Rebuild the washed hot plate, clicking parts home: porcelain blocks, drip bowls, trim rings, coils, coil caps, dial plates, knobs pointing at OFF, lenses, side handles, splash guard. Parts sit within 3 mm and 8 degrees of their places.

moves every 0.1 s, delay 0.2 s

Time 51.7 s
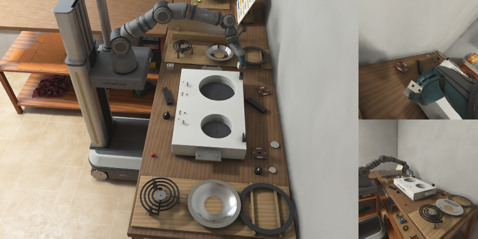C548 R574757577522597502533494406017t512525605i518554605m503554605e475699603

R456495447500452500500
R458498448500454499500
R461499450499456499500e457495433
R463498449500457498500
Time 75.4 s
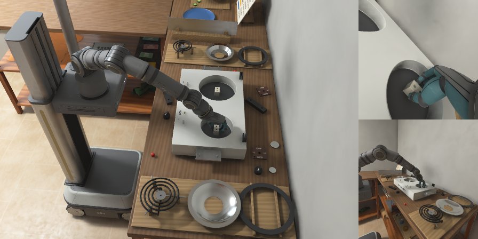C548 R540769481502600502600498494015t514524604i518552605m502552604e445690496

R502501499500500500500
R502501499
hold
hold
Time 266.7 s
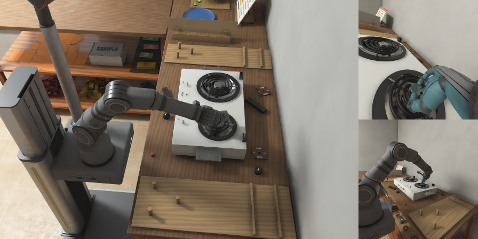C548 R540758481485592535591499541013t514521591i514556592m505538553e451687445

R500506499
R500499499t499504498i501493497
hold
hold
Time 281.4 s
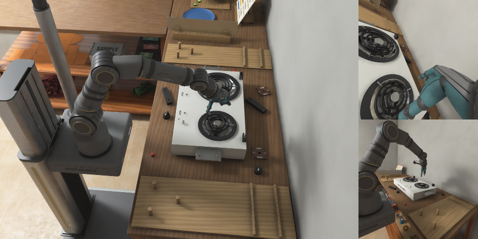C548 R540734480500600500592500540059t513489603i513585605m505537562e443666455

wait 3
R501490499t500507501i500498500
R504483498500501500500t500509499i500495499
R518487491503505500500t500508499
R535498483506510501500
R552512474509514501500t500504500i500500501
R563521469510517501500t499500500i500500499
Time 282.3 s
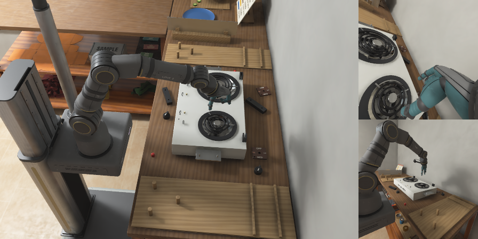C548 R542730479500600501592500538047t513498603i513579605m505537562e445667455

R568526467511518501500
R569530466511519500500
R568534466511520499500
R563541468511519499500
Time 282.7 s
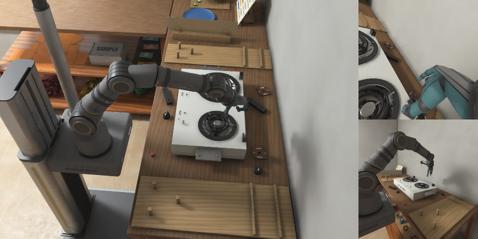C548 R558735471499599511597499524046t512500603i513579605m505537562e457676453

R551553474509515498500
R536564482506511498500t501500500
R522567489
R512563493
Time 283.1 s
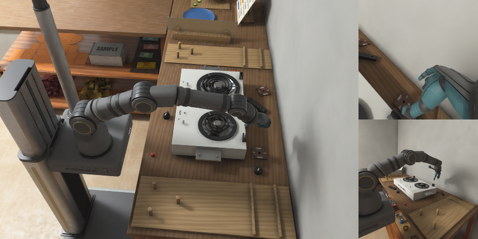C548 R580749461502597523600497503047t512499603i513580604m505537562e475702450

R506551496
R503537498
R501522499
hold
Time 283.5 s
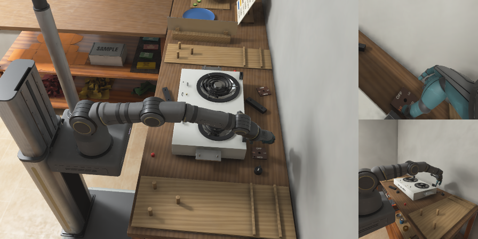C548 R584768459504597524600496499047t513499603i513580604m505537562e479713450

hold
hold
hold
hold
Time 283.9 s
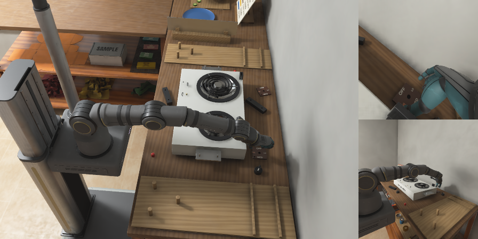C548 R584772459505597524600496498047t513499603i513580604m505537562e479715450

R499509500498499500500
R499517500496497501500
R499523500
R499523500
R499521500499499500500
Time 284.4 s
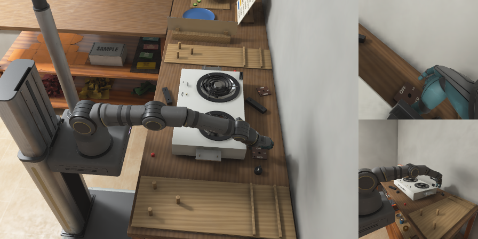C548 R584775459504597522600496500047t513499603i513580604m505537562e479718450

R499518500
R500512500
Rt498500500
hold
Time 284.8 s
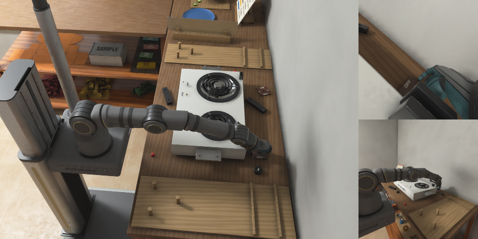C548 R584780459503598521600496501047t513499603i513580604m505537562e480721450

hold
Rt497499500
R500509500
Rt497499500
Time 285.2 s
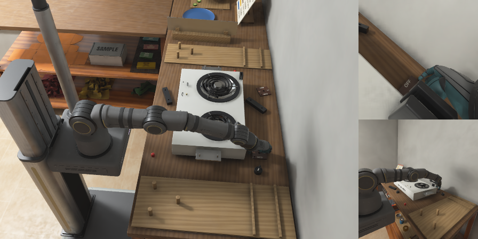C548 R584781459503598521600497501046t513499603i513580604m505537562e480722450

hold
Rt499501498i500498496
Rt500504494i500495494
R501509500t500505494
Rt500506494i500496494
Rt499506494i499496494
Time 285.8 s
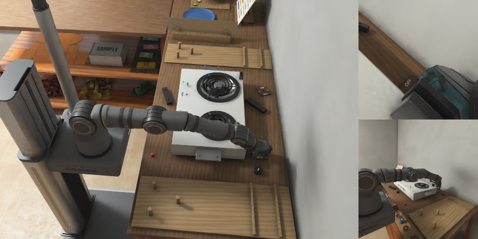C548 R583782459502598520600497502042t514501598i513575598m505537562e480722450

Rt499506494i500496494
Rt499505497i500497498
Rt500503502i501496502
Rt500503503i501495502m500500498
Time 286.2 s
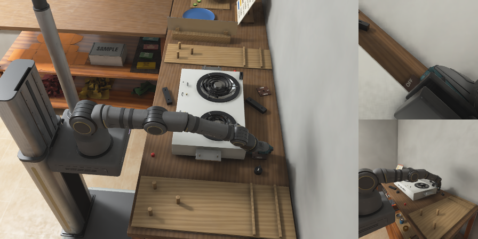C548 R584783459503598521600497502034t513508592i513572592m505537562e480723450

Rt500505499i501493498m500500497
Rt500506498i500494497
Rt500507498i500493497m500500497
Rm500500497
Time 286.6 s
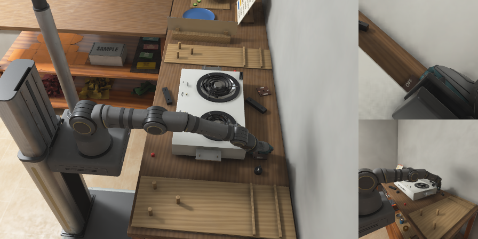C548 R584783459503598521600496501034t513508593i513571593m505537560e480722450

Rt500507499i501492498
hold
Rt500509499i501490498m500500498
hold
R500499500t499510499i501489498m500500498
R500496500
R500491500t500511499i502488498m500501498
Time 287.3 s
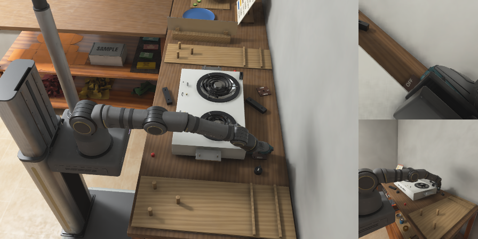C548 R584783459503598521600496502034t514508592i513571592m505537555e480722450

R499487499
R499482499
R499473499
R498464499
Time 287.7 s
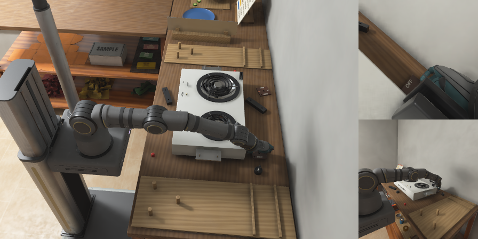C548 R584781459503598521600496502034t513508593i513570592m505537554e480721450

R497451497
R495441494500501500500
R489437487500505500500
R481440480500511500500
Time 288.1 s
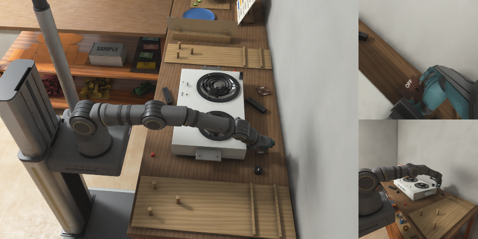C548 R583769459503598521600496502034t513508593i513570593m505538553e478711450

R469455469500517500500
R459472460500522501500
R452487452500526501500
R449495450500527501500
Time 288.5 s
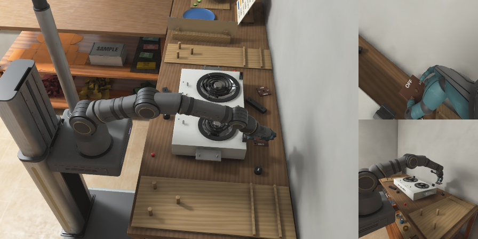C548 R578752453506598520599496490034t513508593i513570593m505538553e470691449

R447499449500528501500
R447500448500527501500
R447501449500527501500
R449501449499527501500
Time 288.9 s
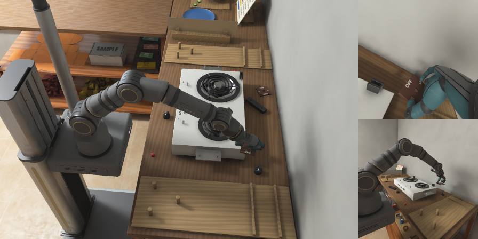C548 R562750438511598518592496462034t513508593i513570593m505538553e459677451

R452501453499525501500
R458501459499522500500
R468504469500517500500
R479506479500512500500
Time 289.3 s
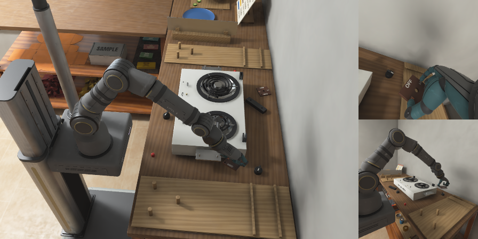C548 R547750422515598514578496438034t513508593i513570593m505538553e451671455

R489506488
hold
hold
hold
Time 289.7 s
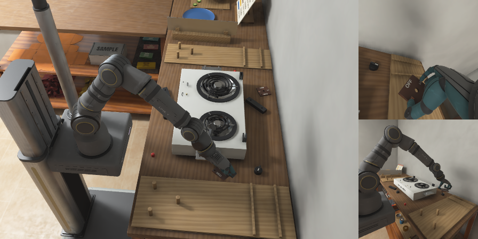C548 R540752416517598512570496428034t513508593i513570593m505538553e450670456

hold
hold
B500505500
B500513500
B500523500
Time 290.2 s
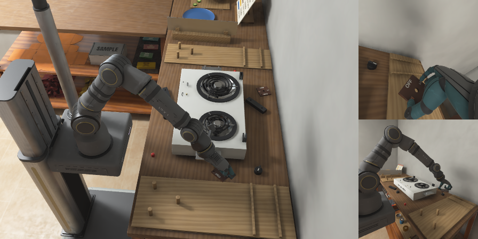C548 R540752415517598511569496428034t513508593i513570593m505538553e450670457

B500531500
B500540501
R500500501 B500548501
B500554500
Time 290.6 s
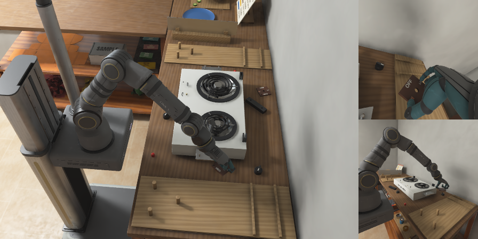C548 R541752424517598512569496428034t513508593i513570593m505538553e451670465

B500560500
B500564501
B500568501
B500570501
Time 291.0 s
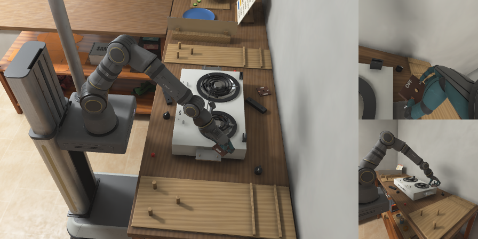C548 R543752450517598512570496428034t513508593i513570593m505538553e453670495

B500571501
B500570500
B500568500
B500565501
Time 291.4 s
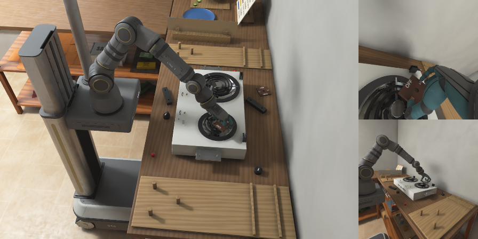C548 R545752480517598511570496428034t513508593i513570593m505538553e455670525

B500561501
B500556500
B500549500
B500542501
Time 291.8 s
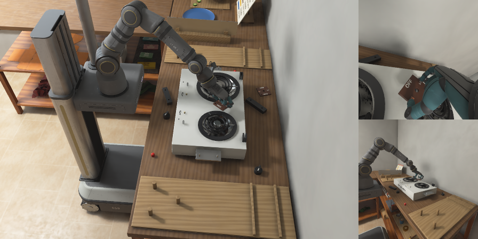C548 R547752508517598511570496429034t513508593i513570593m505538553e457670551

B500534501
B500525500
B500515500
B500506500
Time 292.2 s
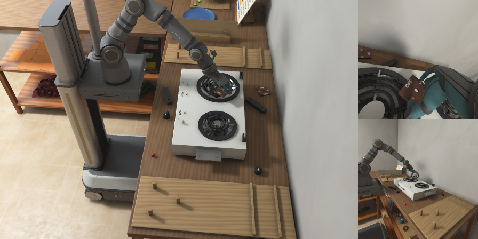C548 R548752525517598511570496429034t513508593i513570593m505538553e458670566

hold
hold
hold
hold
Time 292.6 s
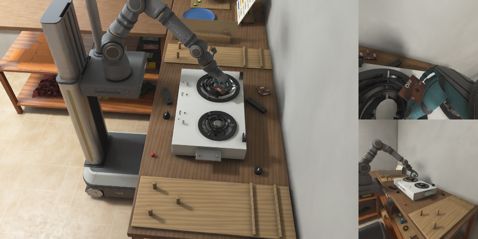C548 R549752527517598512570496429034t513508593i513570593m505538553e458670568

R493500493500504500500
R485500484500508500500t502512498i501489497m500500499
R473501473500515500500
R464501464500520500500
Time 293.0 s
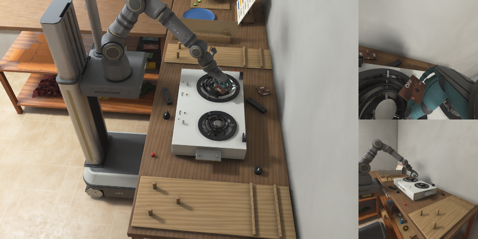C548 R548752527517598511569496428034t513508593i513570593m505538553e458670568

R456502456500524500500
R451502450500527500500
R450503446500529500500
R450503444500530501500
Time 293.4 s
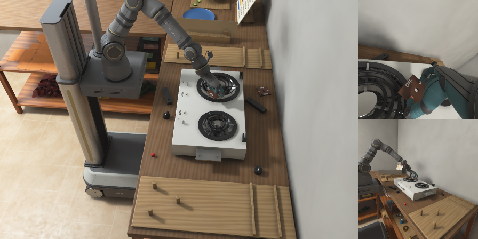C548 R537753515519598508552496415034t515508593i513570592m505538552e456669571

R451503443500530501500
R451502445499529501500
R453502451499526500500t499511498
R456502460499523501500
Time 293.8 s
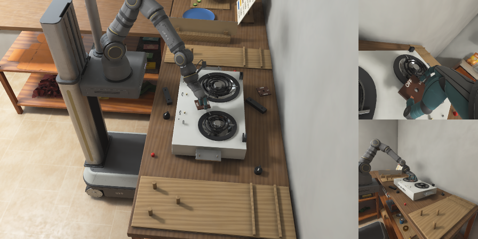C548 R521754498521598502523497403034t515508593i513570592m505538552e458670572

R464501471499517500500
R473501481500512500500
R483500489500507500500
R491500495500504501500
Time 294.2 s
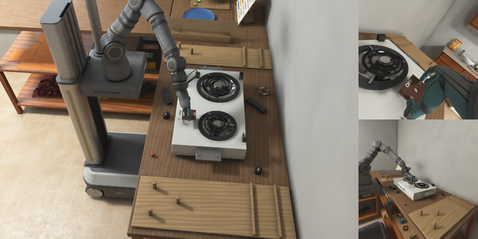C548 R509754487520598497501496400034t515508593i513570592m505538552e460671572

R496500498
hold
hold
hold
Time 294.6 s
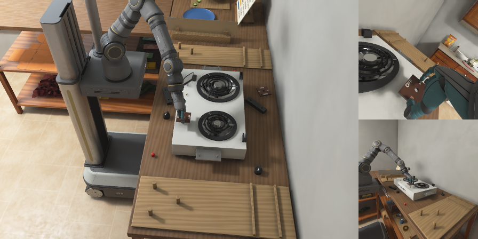C548 R505754484520598495495496400034t515508593i513570592m505538552e460672572

hold
R501503499501499499500
R501505499502498499500
R501507498503497498500
R501507499503497498500
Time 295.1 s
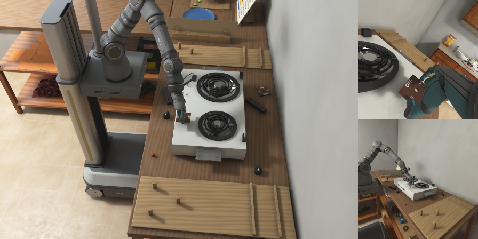C548 R505755484520598496496497400034t515508593i513570592m505538552e460671571

R500507499
R500507499t498511498
R500508500
R500508499
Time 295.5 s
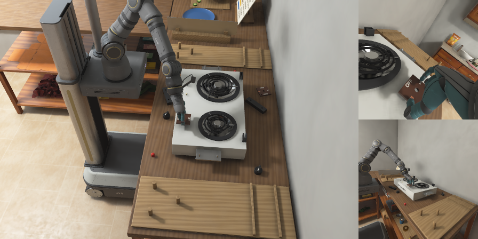C548 R505757484522598499498499400034t514508593i513570592m505538552e459671568

R501508500
R501507500
R500507500
R500507500
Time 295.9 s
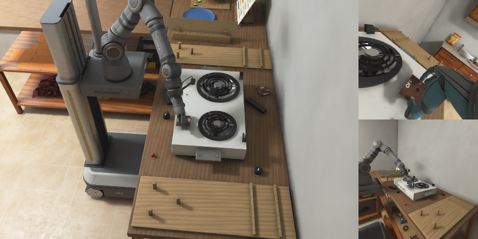C548 R505760484522598499498499400034t513508593i513571592m505538552e461672567

R500508500
R500507500
R500505499
hold
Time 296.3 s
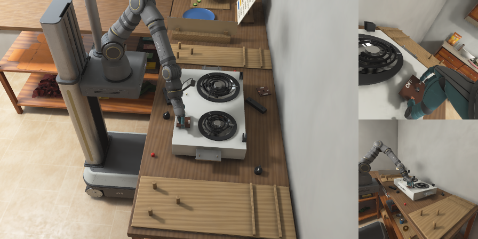C548 R505762484522598499498499400034t513508593i513571592m505538552e462672567

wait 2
Rt500510499i501490498
Rt500505499i500495499
Rt500499500i500500501
Rt501499501i500501502
Rt500498503i500502503
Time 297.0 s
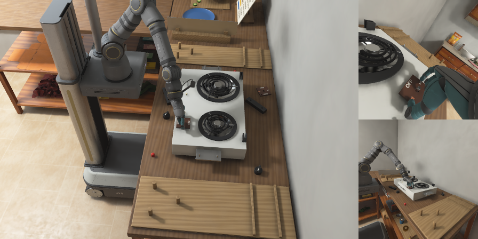C548 R505763484522598499498499400034t513508593i513571592m505538552e462673567

Rt500497504i500503504
Rt499496504i500504504
Rt500497503i501504503
Rt500497503i501502502
R501495500t500497502
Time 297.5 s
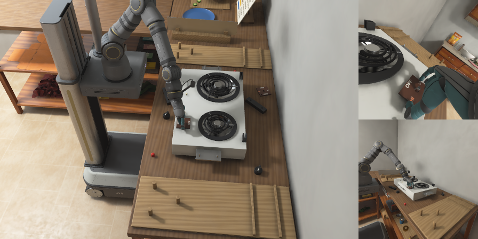C548 R505763483522598499498499400039t513505596i513575597m505538552e462672567

R501486501i500499500
R501478500t499497501
R500474500t499500499m500499504
R500479500t500501499m500498506
